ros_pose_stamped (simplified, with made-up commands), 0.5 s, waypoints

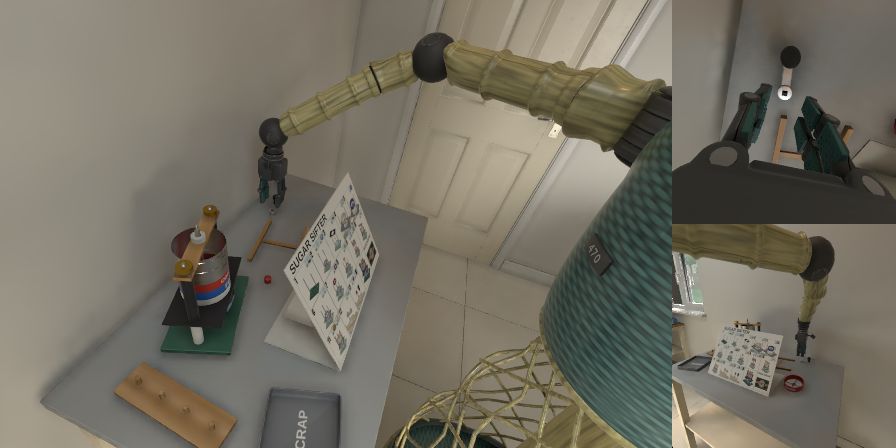R 857 -463 75, 0 0 -100, -100 0 0, 42. Base. Camera 488 408 720, 12 -78 -61, -96 -26 14
pose: {position: {x: 0.8569, y: -0.4629, z: 0.0750}, orientation: {x: -0.707, y: 0.707, z: -0.001, w: 0.002}}
gripper: {position: 0.0417}
base: {forward: 0.0000, left: 0.0000, turn_left: 0.000}

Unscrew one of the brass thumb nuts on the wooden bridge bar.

pose: {position: {x: 0.8457, y: -0.3830, z: 0.1850}, orientation: {x: -0.421, y: 0.907, z: 0.002, w: 0.001}}
base: {forward: -0.0002, left: 0.0000, turn_left: 0.000}
